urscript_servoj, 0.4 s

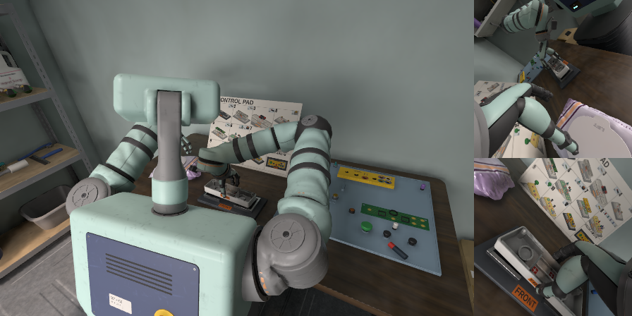R joints 127 33 -89 116 -143 108 -92, 471 44 806, -6 3 -100, 98 -17 -7, 52, tips 13 10 105, 18 75 108, 4 74 105. L joints 141 19 132 77 23 137 -22, 583 307 879, 0 -1 -100, 13 99 -1, 81, tips 13 10 103, 18 -89 104, 3 -90 105. Torso joints 78. Base. Camera -127 -263 1342, 78 34 -52, 35 -93 -9
servoj([2.2109, 0.5694, -1.5485, 2.0287, -2.5011, 1.8918, -1.6015]) # right
rq_move(91) # right
set_thumb([0.013, 0.010, 0.105]) # right
set_index([0.018, 0.075, 0.108]) # right
set_middle([0.004, 0.074, 0.105]) # right
servoj([2.4605, 0.3280, 2.3109, 1.3425, 0.3991, 2.3889, -0.3820]) # left
rq_move(0) # left
set_thumb([0.013, 0.010, 0.103]) # left
set_index([0.018, -0.089, 0.104]) # left
set_middle([0.003, -0.090, 0.105]) # left
set_torso([0.078])
set_base([0.000, 0.000, 0.0000])

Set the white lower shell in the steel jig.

servoj([2.1962, 0.5809, -1.5497, 2.0314, -2.5017, 1.8692, -1.6170]) # right
rq_move(137) # right
set_thumb([0.014, 0.042, 0.097]) # right
set_index([0.017, 0.059, 0.107]) # right
set_middle([0.004, 0.057, 0.102]) # right
set_base([0.000, 0.000, 0.0002])
